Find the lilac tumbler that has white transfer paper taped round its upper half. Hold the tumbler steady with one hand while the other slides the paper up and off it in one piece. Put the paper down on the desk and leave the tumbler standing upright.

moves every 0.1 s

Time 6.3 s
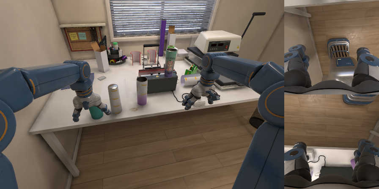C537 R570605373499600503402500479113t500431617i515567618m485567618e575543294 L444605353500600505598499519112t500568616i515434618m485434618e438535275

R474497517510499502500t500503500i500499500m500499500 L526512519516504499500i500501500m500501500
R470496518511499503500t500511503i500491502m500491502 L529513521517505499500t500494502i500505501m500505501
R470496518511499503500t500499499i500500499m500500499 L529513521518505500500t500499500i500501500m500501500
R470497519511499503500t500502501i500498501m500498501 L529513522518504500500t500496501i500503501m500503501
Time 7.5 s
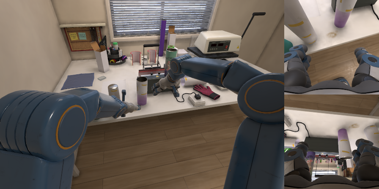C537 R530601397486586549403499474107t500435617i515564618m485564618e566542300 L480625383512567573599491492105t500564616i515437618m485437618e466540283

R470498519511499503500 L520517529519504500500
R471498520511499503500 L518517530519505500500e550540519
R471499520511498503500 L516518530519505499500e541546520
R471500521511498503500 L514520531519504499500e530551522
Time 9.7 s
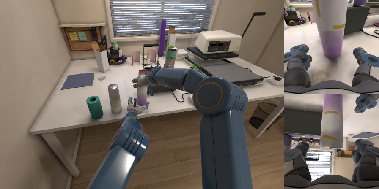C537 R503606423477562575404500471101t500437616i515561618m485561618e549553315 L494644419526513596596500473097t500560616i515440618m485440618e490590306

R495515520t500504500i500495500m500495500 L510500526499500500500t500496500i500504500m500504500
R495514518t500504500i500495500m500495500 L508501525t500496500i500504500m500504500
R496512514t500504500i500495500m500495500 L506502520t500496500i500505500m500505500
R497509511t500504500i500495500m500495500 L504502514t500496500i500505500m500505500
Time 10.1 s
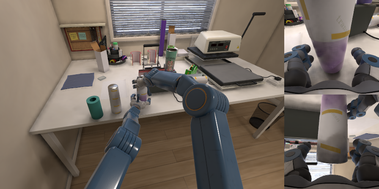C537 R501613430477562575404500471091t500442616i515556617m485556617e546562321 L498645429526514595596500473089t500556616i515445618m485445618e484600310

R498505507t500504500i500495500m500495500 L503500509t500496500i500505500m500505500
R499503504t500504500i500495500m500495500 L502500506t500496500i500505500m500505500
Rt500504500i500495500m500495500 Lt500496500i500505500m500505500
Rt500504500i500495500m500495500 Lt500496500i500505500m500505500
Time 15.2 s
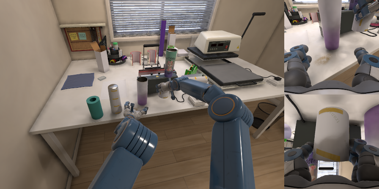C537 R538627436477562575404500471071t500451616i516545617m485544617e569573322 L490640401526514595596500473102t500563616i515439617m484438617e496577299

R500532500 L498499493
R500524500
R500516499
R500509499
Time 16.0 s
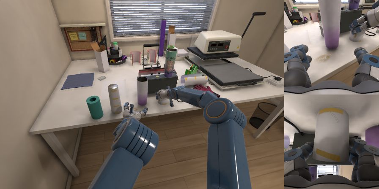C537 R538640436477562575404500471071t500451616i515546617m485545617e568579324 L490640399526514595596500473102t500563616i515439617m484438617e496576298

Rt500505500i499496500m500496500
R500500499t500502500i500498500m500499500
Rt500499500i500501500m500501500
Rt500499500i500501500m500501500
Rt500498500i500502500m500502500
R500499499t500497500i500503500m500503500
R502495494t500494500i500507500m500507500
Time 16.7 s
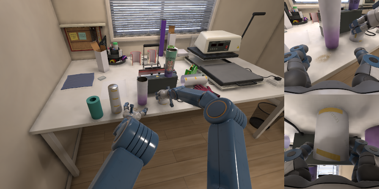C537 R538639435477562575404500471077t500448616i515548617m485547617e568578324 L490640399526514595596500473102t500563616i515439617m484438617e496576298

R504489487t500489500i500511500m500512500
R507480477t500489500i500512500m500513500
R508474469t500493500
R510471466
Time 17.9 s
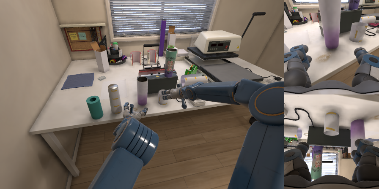C537 R547617407477562575404500471101t500437616i515561617m485561617e576548300 L490640399526514595596500473102t500563616i515439617m484438617e496576299

hold
hold
hold
hold
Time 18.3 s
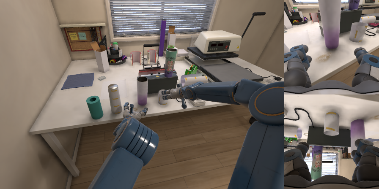C537 R547617407477562575404500471101t500437616i515561617m485561617e577548300 L490640399526514595596500473102t500563616i515439617m484438617e496576298

hold
hold
hold
hold
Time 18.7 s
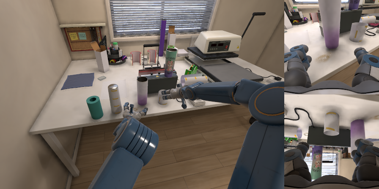C537 R547617407477562575404500471101t500437616i515561617m485561617e577548300 L490640399526514595596500473102t500563616i515439617m484438617e496576299

done
